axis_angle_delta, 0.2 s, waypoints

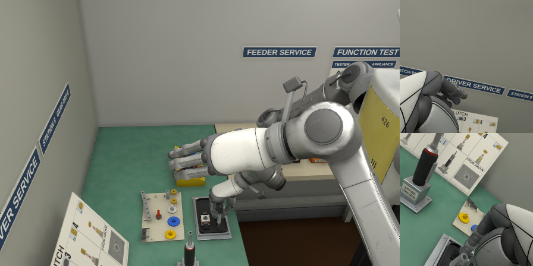R 517 -41 886, 5 1 -100, 99 13 5, 1, tips 16 38 135, 18 62 136, 7 48 68, -12 46 60. L 586 266 1394, 34 -66 -67, -90 -43 -3, 104, tips 9 10 133, 25 -112 135, 7 -113 135, -11 -113 131. Camera 600 762 1776, 0 -83 -56, -100 -2 4

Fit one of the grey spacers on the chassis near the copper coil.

right position: 0.0 0.0 -1.0; gripper: 0.0; thumb: 0.1 0.9 -0.2; index: 0.1 -1.0 -0.3; middle: 0.0 0.0 0.0; ring: 0.0 0.0 0.0
left position: 0.0 0.0 0.0; rotation: 0.68 -0.74 -0.01 0.1
